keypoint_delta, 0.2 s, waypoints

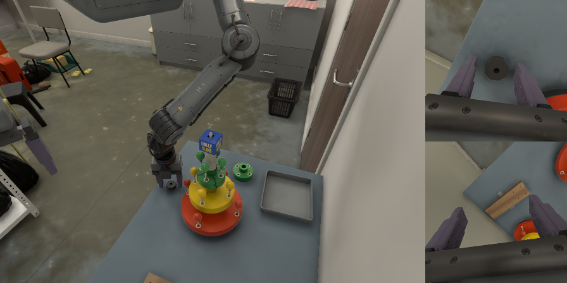R -308 280 227, 0 100 0, 79 0 61, 94. L -152 664 523, 0 100 0, 100 0 2, 57. Base. Camera 1429, 0 67 75, 100 1 0

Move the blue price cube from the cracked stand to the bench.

R500500500 L506461498500500499500500501 B500500500
